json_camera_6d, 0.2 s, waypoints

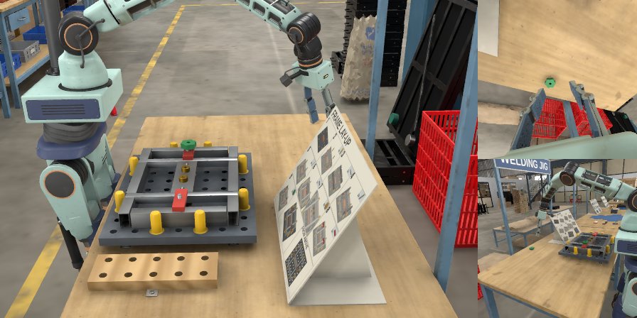R 239 -114 1530, 26 78 57, -61 -32 72, 60. Base. Camera 1523, -2 -91 -42
{"arm": {"position": [0.239, -0.114, 1.530], "rotation": [-0.749, 0.535, -0.390, -0.608, -0.324, 0.725], "gripper": 0.060}, "base": [0.000, 0.000, 0.000]}

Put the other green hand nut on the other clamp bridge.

{"arm": {"position": [0.291, -0.095, 1.545], "rotation": [-0.725, 0.586, -0.363, -0.615, -0.311, 0.725], "gripper": 0.060}, "base": [0.000, 0.000, 0.000]}
